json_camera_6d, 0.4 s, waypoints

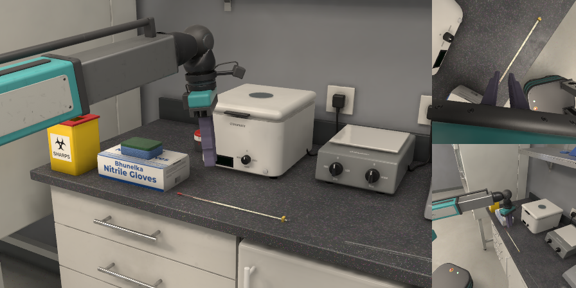R -12 34 1160, 11 95 31, -11 32 -94, 21. Camera 510, 0 -95 -32
{"arm": {"position": [-0.012, 0.034, 1.160], "rotation": [0.988, -0.067, -0.139, -0.111, 0.317, -0.942], "gripper": 0.021}}

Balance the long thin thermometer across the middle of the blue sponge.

{"arm": {"position": [0.024, 0.072, 1.142], "rotation": [0.925, 0.091, -0.369, -0.379, 0.293, -0.878], "gripper": 0.021}}
